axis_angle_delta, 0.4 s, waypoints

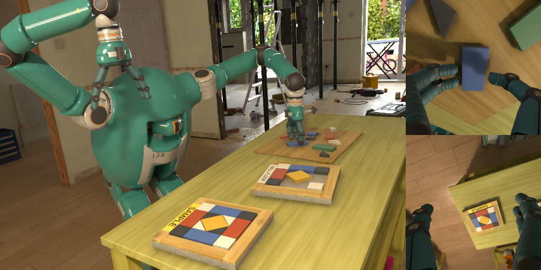R 357 -257 326, 0 0 -100, 0 100 0, 126, tips 0 -75 146, 12 74 147, -12 74 147. L 411 422 24, 0 0 -100, 80 -59 0, 42, tips 0 30 129, 12 -29 131, -12 -29 131. Base. Camera 1192 -651 468, -76 59 -28, 64 76 -10

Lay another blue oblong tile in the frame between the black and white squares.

left position: 0.0 0.1 -0.9; gripper: 4.3; thumb: 0.0 0.0 0.0; index: 0.0 0.0 0.0; middle: 0.0 0.0 0.0
base: 0.0 0.0 0.0
